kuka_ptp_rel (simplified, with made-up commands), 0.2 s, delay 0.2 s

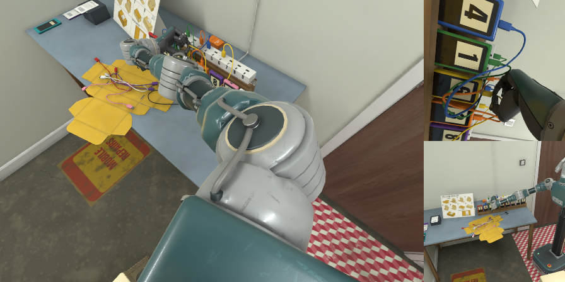R joints 56 33 -39 21 -27 -97 38, 465 -631 986, -87 -38 -33, 33 -92 20, 0, tips 16 39 106, 19 52 108, 7 45 63, -10 43 55, -22 42 51. Torso joints 792. Base. Head -63 62. Camera 81 -60 1494, 21 -42 -88, -89 -46 0

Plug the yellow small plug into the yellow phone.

PTP_REL {A1 3.96, A2 -2.07, A3 0.48, A4 -7.53, A5 0.99, A6 3.63, A7 -3.70}
